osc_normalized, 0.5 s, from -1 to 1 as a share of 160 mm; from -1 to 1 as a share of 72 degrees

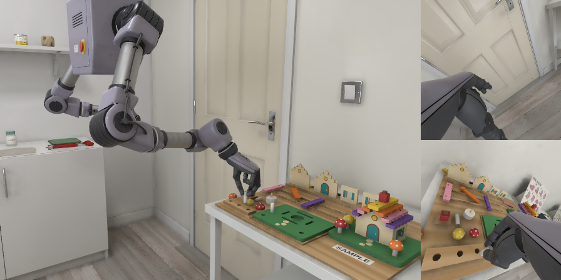R 295 -419 882, 0 0 -100, 79 -61 0, 4, tips 15 36 124, 21 54 125, 5 54 125, -12 43 56, -28 40 51. L 329 387 892, 0 1 -100, -100 0 0, 96, tips 15 12 123, 26 -105 124, 5 -106 125, -16 -106 122, -40 -102 103. Base. Camera -386 -1149 1237, 58 79 -18, 81 -59 1

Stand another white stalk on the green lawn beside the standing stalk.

[0.080, -0.359, -0.096, 0.004, -0.001, -0.087, 1.00, 0.000, 0.007, -0.001, 0.000, -0.006, -0.005, 0.000, -0.008, -0.005, 0.000, 0.000, 0.000, 0.000, 0.000, 0.000, 0.000, 0.000, 0.000, 0.000, 0.000, 0.000, -1.00, 0.000, 0.000, 0.000, 0.000, 0.000, 0.000, 0.000, 0.000, 0.000, 0.000, 0.000, 0.000, 0.000, 0.000, 0.000, 0.000, 0.000, 0.000]
